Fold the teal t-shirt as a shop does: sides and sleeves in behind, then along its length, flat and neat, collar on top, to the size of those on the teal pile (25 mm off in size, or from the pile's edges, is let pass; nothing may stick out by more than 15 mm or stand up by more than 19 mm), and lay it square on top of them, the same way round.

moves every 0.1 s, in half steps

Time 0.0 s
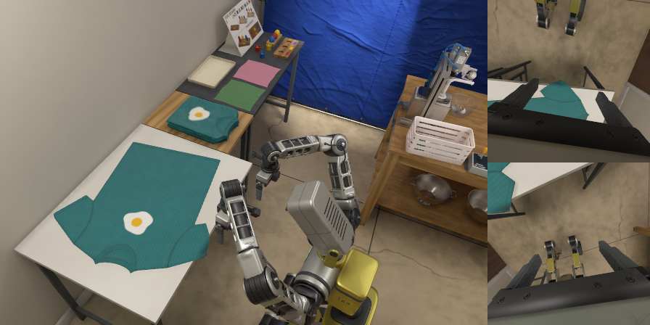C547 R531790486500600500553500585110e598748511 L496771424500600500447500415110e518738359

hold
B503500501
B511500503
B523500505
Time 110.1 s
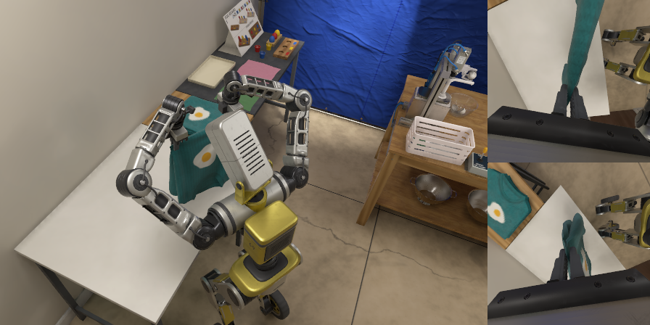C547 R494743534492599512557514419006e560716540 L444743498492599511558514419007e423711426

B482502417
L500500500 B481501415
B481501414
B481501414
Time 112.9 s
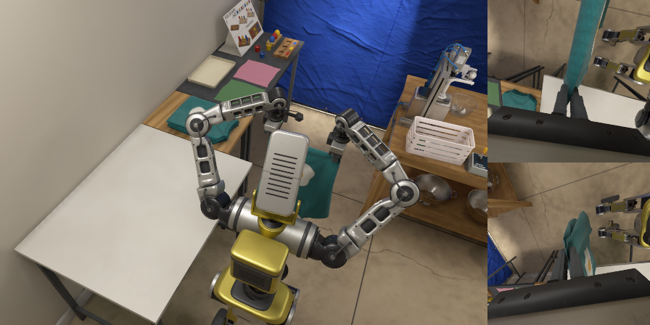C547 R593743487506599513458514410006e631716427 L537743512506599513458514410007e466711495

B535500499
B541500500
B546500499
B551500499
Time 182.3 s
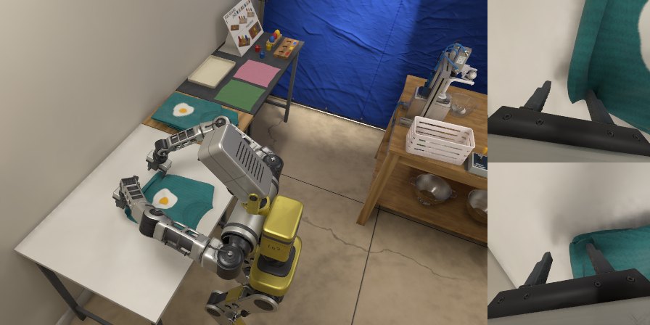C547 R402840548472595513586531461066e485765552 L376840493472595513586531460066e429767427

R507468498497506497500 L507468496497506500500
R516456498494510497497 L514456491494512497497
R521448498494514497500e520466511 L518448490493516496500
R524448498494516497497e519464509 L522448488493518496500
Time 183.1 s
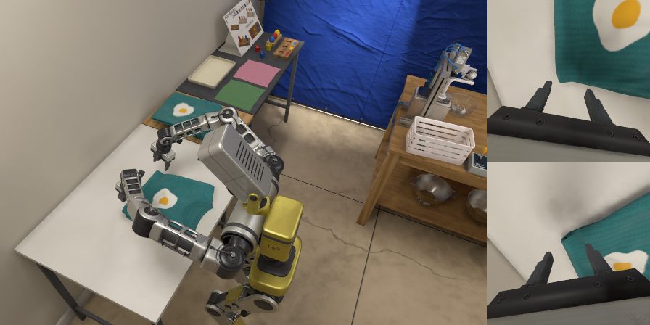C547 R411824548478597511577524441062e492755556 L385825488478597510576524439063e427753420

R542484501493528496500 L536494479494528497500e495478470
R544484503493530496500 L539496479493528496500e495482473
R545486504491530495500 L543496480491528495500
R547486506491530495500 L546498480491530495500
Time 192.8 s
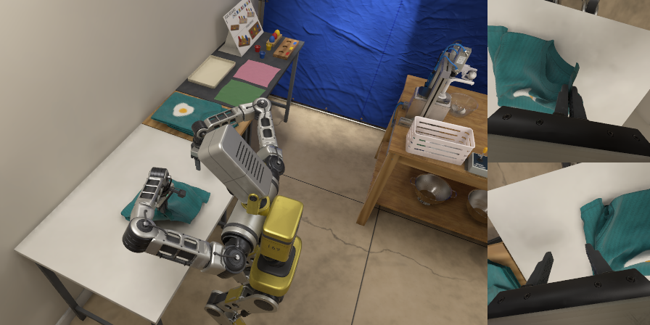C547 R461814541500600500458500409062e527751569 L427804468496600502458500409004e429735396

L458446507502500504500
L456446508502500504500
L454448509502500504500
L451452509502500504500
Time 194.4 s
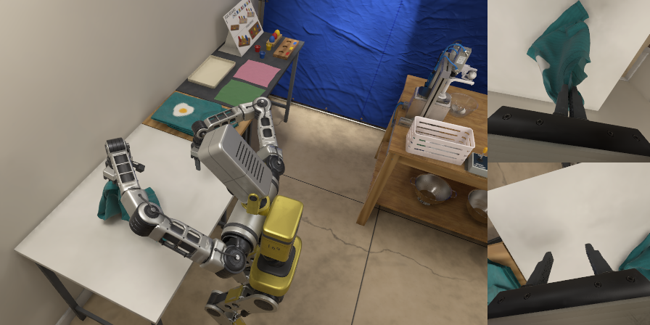C547 R461814541500600500458500409062e527750569 L388773475484598507458500409004e432733409

L466484507502500504500
L470488505502500504500
L483494503
hold
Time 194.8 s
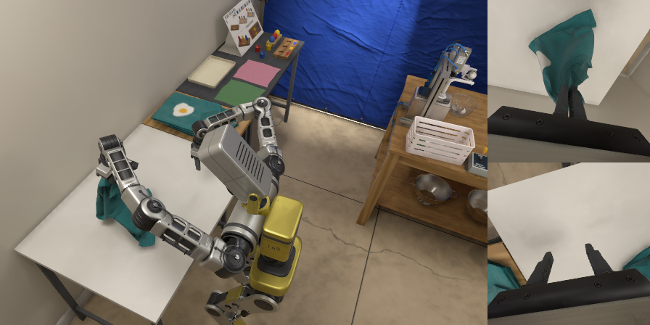C547 R461814541500600500458500409062e527750569 L382770476482598508458500409004e433735414

hold
hold
hold
hold
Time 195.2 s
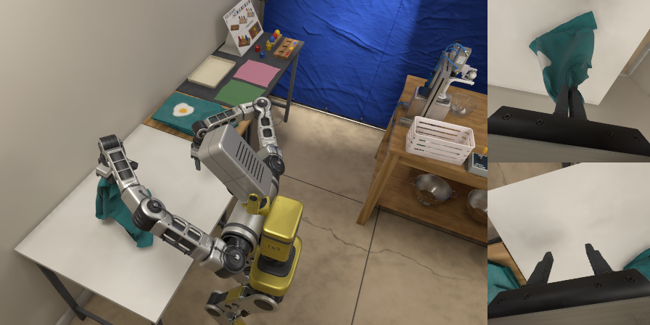C547 R461814541500600500458500409062e527750569 L382770476481598508458500409004e433734414

hold
hold
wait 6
B508500496
B523500490
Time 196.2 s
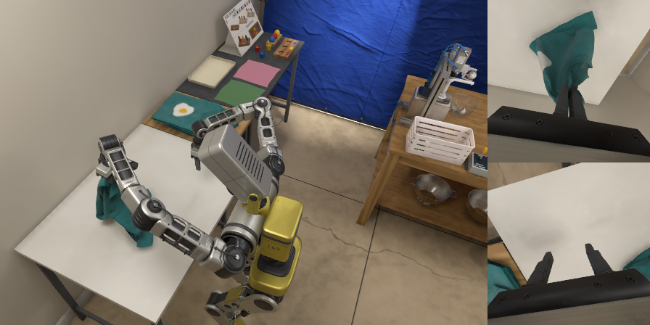C547 R461814542499600500458500409062e527750569 L382770476481598509458500409004e432734415

B538499483
B543499481
B537500483
B522500490
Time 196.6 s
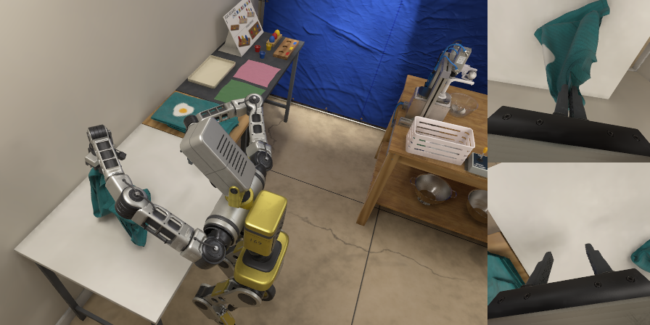C547 R450815551500600500454500411062e518750575 L368771490482598509453500412004e416735426

hold
R504498498
hold
hold
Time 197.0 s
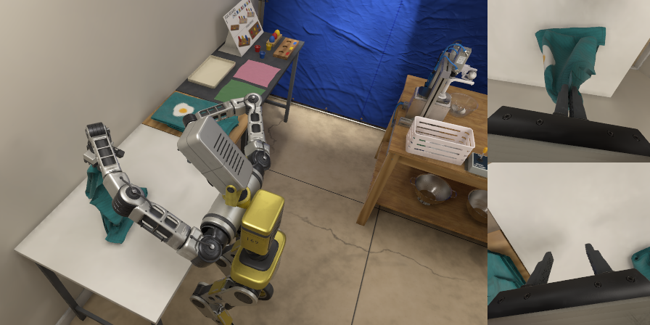C547 R450814552500600500453500412062e518750575 L367770491482598510453500412004e414734427

hold
hold
hold
hold
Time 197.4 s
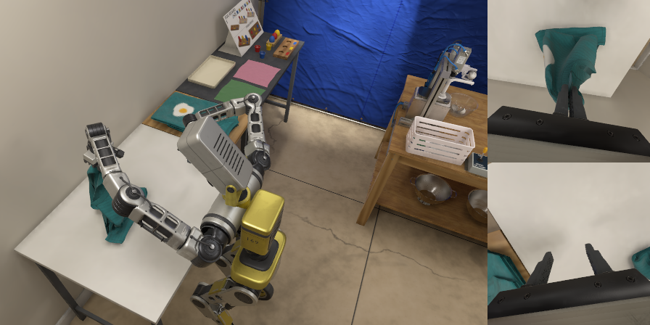C547 R450814552500600500453500412062e518750575 L367770491482598510453500412004e414734427

hold
hold
hold
hold
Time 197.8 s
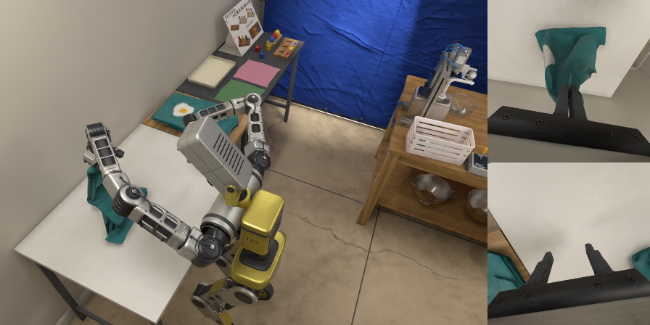C547 R450814552500600500453500412062e518750575 L367770491482598510453500412004e414734427

hold
hold
hold
hold
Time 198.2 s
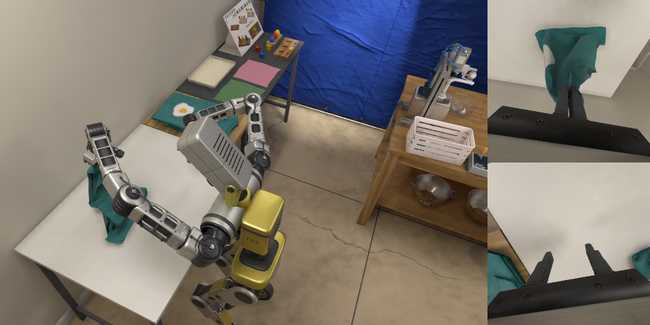C547 R450814552500600500453500412062e518750575 L367770491482598510453500412004e414734427

hold
hold
hold
hold
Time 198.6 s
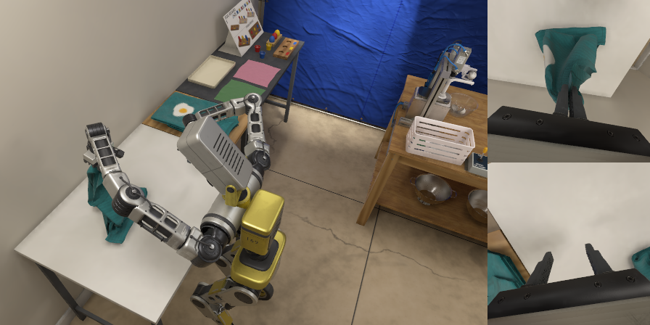C547 R450814552500600500453500412062e518750575 L367770491482598510453500412004e414734427

hold
hold
hold
R497500494500494500500
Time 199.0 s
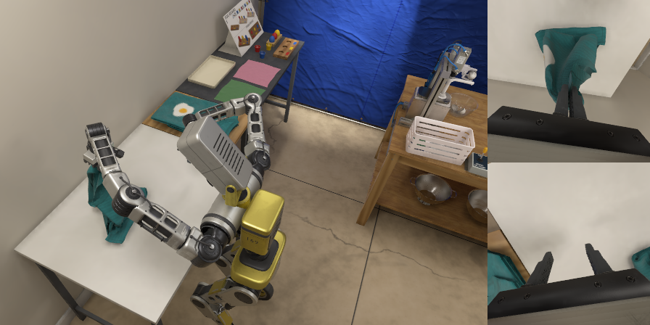C547 R450814552500600500453500412062e518750575 L367770491482598510453500412004e414734427

R494500486500488500500
R492500482500484500500
R490500482501482501500
R490502482501480501500
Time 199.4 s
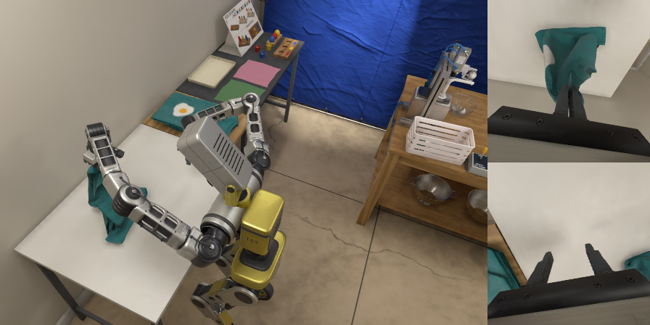C547 R448814549499600500463500407062e515750575 L367770491482598510453500412004e414734427

R491502480500480500500
R489500479500480500500
R488500478501478501500
R487500476501478501500
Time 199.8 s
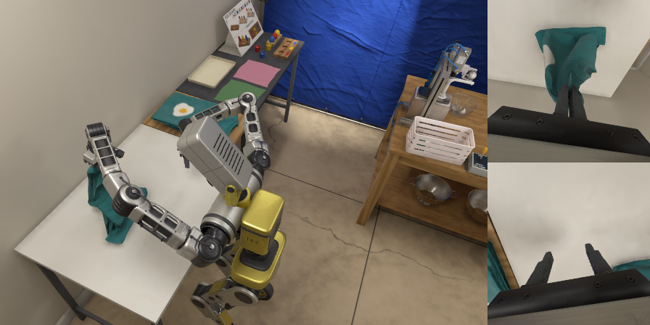C547 R446815545499600501478501403062e511749574 L367770491482598510453500412004e414734427

R487502476500478500500
R487502476500476500500
R486502474501474501500
R485500472501472501500
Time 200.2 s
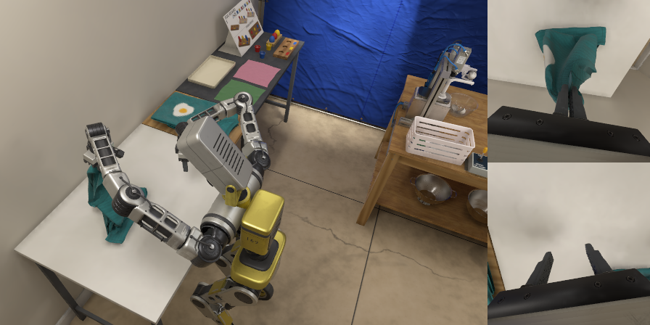C547 R443815539498600502495501400062e506748573 L367770491482598510453500412004e414734427

R483502471501472501500
R483502471500472500500e476488491
R483502471500472500500
R482502469501470501500
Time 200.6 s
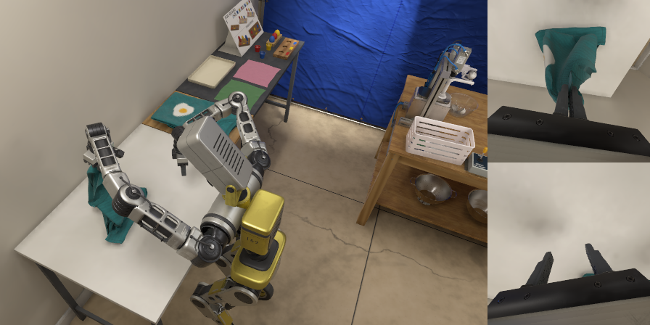C547 R439815533498600502516502401062e500746571 L367770491482598510453500412004e414734427

R481504468501470501500
R481502468500468503500
R480502465500468503500
R480502465500468500500
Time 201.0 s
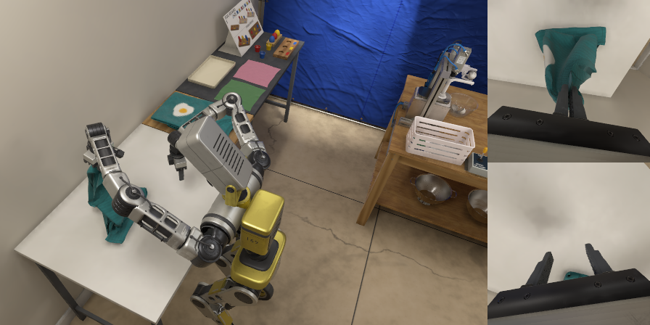C547 R435816526496600502539503408062e493746568 L367770491482598510453500412004e414734427

R480502465500468500500
R479502464501466501500
R479504464501464501500
R476504464501464501500
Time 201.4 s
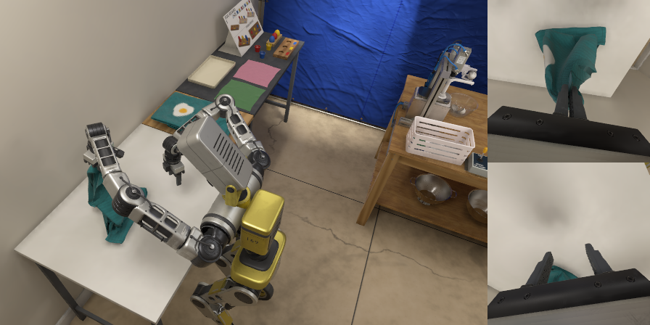C547 R431816518495600502561504421062e486746565 L367770491482598510453500412004e414734427

R475504463503464503500e464494474
R476504461504462501500
R475502460504462501500
R473504461504462501500
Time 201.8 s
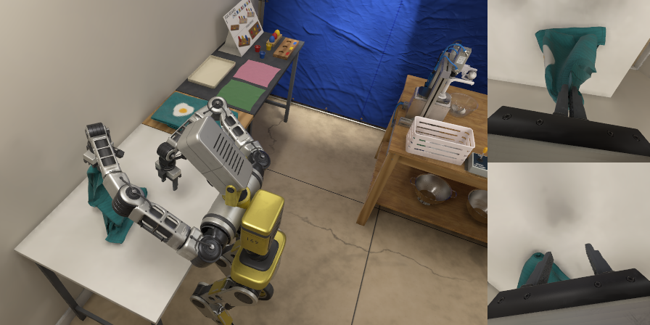C547 R426817510494600503580506440062e478745559 L367770491482598510453500412004e414735427

R472504460504460501500
R473506458504460501500
R472506457504462501500
R472504457504462504500
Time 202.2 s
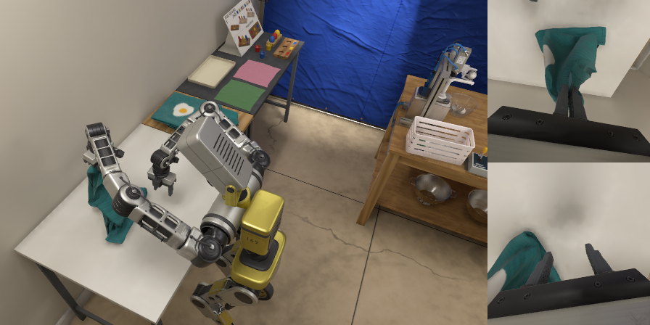C547 R420818502492600504594509466062e470746552 L367770491482598510453500412004e414735427

R472506457503460503500
R472506460504460501500
R472506460504462501500
R472506460504462501500
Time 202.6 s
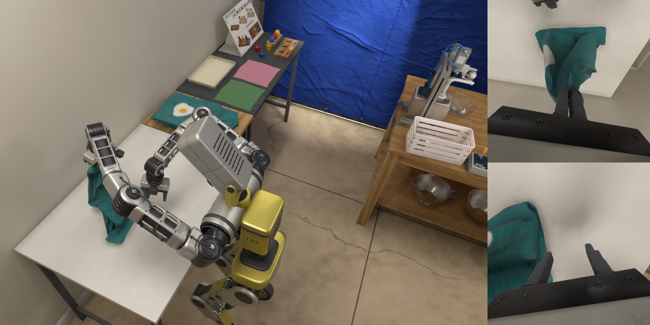C547 R413820493490599505599510495062e463748545 L367770491482598510453500412004e414735427

R472506460504462501500
R473506461506462503500
R475508463504462504500
R475508465503462503500e481506468
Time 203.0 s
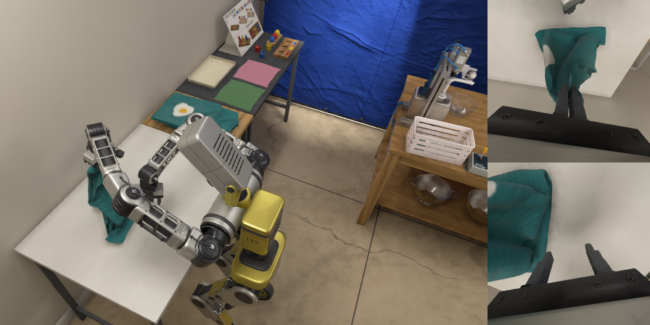C547 R408821484487599505597511524062e457751537 L367770491482598510453500412004e414735427

R475508468504462501500
R476508470504464501500
R478508471504466501500
R478508471504468501500
